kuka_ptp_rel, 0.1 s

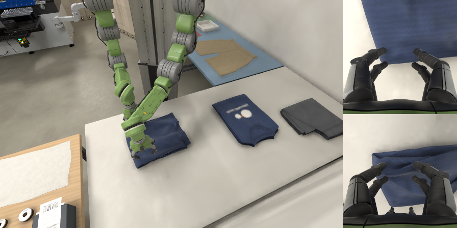R joints -27 -16 17 101 139 124 47, 353 -47 75, 3 5 -100, -47 88 4, 57, tips 18 -37 146, 18 37 147, -18 37 147, -18 -37 147. L joints -19 8 44 35 36 -109 -8, 522 46 76, -6 1 -100, -47 88 4, 58, tips 18 37 147, 18 -37 147, -18 -37 147, -18 37 146. Torso joints 839. Base. Camera 844 241 817, -62 -10 -78, -15 99 -1

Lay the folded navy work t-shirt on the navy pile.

R: PTP_REL {A1 1.66, A2 0.52, A3 -0.08, A4 -0.83, A5 0.17, A6 -0.25, A7 -1.73}
R: GRIP(50.3)
R: SET_thumb({thumb_x 0.0, thumb_y 3.0, thumb_z -1.0})
R: SET_index({index_x 0.0, index_y -6.9, index_z -1.0})
R: SET_middle({middle_x 0.0, middle_y -6.9, middle_z -1.0})
R: SET_ring({ring_x 0.0, ring_y 6.9, ring_z -1.0})
L: PTP_REL {A1 -0.46, A2 1.59, A3 -1.38, A4 -0.74, A5 -0.61, A6 1.52, A7 -0.16}
L: GRIP(51.8)
L: SET_thumb({thumb_x 0.1, thumb_y -3.9, thumb_z -1.1})
L: SET_index({index_x 0.0, index_y 5.2, index_z -1.3})
L: SET_middle({middle_x 0.0, middle_y 5.5, middle_z -1.1})
L: SET_ring({ring_x 0.0, ring_y -5.9, ring_z -0.9})
